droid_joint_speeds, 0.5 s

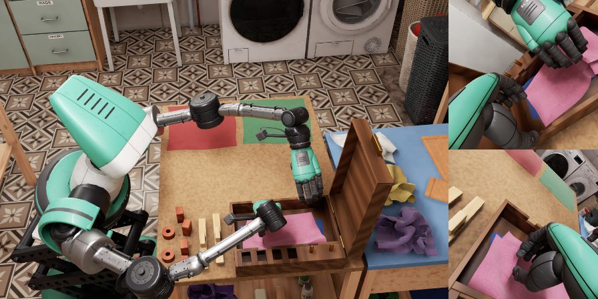R joints 123 30 -79 66 124 -89 -62, 625 -80 57, 1 0 -100, -22 98 0, 15, tips 16 33 123, 21 63 125, 4 64 125, -13 65 122, -28 67 110. L joints 129 12 -79 40 110 -78 -50, 734 32 114, 17 4 -98, -22 97 0, 56, tips 15 -11 124, 21 -82 126, 4 -82 125, -13 -82 122, -28 -85 109. Torso joints 56. Base. Camera 710 -892 1171, -15 70 -70, 98 18 -4

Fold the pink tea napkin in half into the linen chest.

[-0.07, 0.04, -0.07, 0.05, -0.01, 0.10, -0.06, 0.79, -0.002, -0.013, 0.003, 0.000, 0.004, 0.001, 0.000, 0.000, 0.000, 0.000, 0.000, 0.000, 0.000, 0.000, 0.000, 0.00, 0.05, 0.00, 0.03, -0.03, 0.03, -0.04, 0.42, 0.000, 0.000, 0.000, 0.000, 0.000, 0.000, 0.000, 0.000, 0.000, 0.000, 0.000, 0.000, 0.000, 0.000, 0.000, 0.001, 0.000, 0.000, 0.000]
